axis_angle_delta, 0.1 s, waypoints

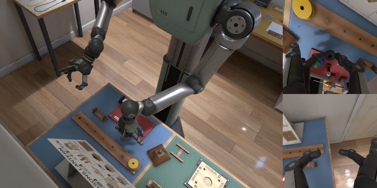R 498 -295 992, 70 -6 -71, -8 -100 0, 43, tips 0 -31 129, 23 102 129, 0 29 130, -23 102 129. L 476 64 886, 1 -1 -100, 36 -93 1, 23, tips 0 22 144, 23 -87 141, 0 -19 146, -23 -78 145. Base. Camera 849 352 1847, -51 -33 -79, -64 77 9

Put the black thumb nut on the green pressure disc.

right position: 0.0 0.0 0.0; rotation: 0.18 0.91 0.37 0.8; gripper: 4.3; thumb: 0.0 0.0 0.0; index: 0.0 0.0 0.0; middle: 0.0 0.1 0.0; ring: 0.0 0.0 0.0
left position: -1.5 0.7 0.2; rotation: -0.01 0.05 1.00 9.8; gripper: 0.8; thumb: 0.0 -1.9 -0.7; index: 0.0 -0.2 -0.1; middle: 0.0 2.6 -1.2; ring: 0.0 0.0 0.0
base: 0.0 -0.1 0.0
